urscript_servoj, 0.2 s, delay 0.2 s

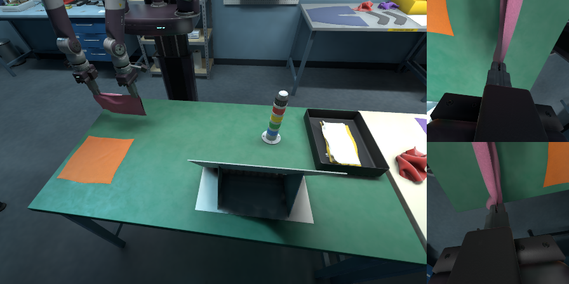R joints 6 40 32 93 -1 13 -94, 428 -229 965, 2 0 -100, 100 -3 2, 2. L joints -30 44 37 72 -1 26 -61, 432 -21 964, 1 0 -100, -100 3 -1, 2. Torso joints 886. Base. Camera 1144 490 1503, -64 -12 -76, -15 99 -4
servoj([0.1044, 0.7056, 0.5661, 1.6253, -0.0105, 0.2257, -1.6371]) # right
rq_move(249) # right
servoj([-0.5175, 0.7600, 0.6529, 1.2640, -0.0144, 0.4570, -1.0678]) # left
rq_move(249) # left
set_torso([0.886])
set_base([0.000, 0.000, 0.0000])

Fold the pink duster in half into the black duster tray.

servoj([-0.0188, 0.7172, 0.4616, 1.5249, -0.0021, 0.4254, -1.5426]) # right
rq_move(251) # right
servoj([-0.3787, 0.7148, 0.6005, 1.2603, -0.0070, 0.5593, -1.1916]) # left
rq_move(250) # left
set_base([0.000, 0.000, -0.0001])
